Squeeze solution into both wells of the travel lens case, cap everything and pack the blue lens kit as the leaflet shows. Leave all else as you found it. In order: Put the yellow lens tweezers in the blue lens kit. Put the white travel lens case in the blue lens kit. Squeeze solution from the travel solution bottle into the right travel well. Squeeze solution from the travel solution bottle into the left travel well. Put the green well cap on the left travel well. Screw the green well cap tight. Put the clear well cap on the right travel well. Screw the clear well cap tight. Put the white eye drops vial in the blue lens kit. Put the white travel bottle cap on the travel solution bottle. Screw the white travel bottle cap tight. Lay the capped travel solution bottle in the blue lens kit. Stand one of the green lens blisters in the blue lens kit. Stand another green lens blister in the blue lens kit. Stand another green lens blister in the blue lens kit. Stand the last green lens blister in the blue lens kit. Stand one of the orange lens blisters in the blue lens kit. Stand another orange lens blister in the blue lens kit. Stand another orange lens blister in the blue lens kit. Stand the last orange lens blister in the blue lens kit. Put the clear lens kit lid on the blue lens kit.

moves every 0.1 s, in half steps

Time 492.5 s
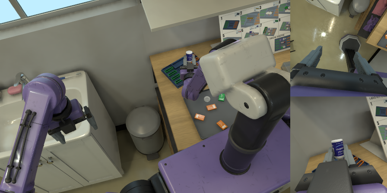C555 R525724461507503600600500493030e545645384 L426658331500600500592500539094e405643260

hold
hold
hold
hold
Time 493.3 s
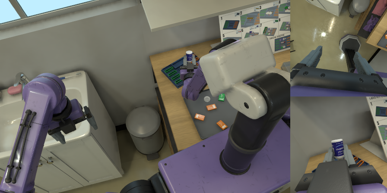C555 R525724461507503600600500493030e545645384 L426658331500600500592500539094e405643260

hold
hold
hold
hold
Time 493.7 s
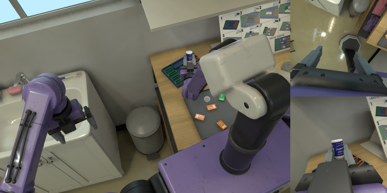C555 R525724461507503600600500493030e545645384 L426658331500600500592500539094e405643260

hold
hold
hold
hold
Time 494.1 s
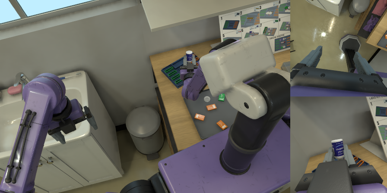C555 R525724461507503600600500493030e545645384 L426658331500600500592500539094e405643260

hold
hold
hold
hold
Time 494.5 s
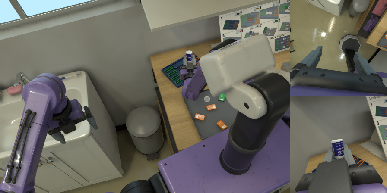C555 R525724461507503600600500493030e545645384 L426658331500600500592500539094e405643260

hold
hold
hold
hold
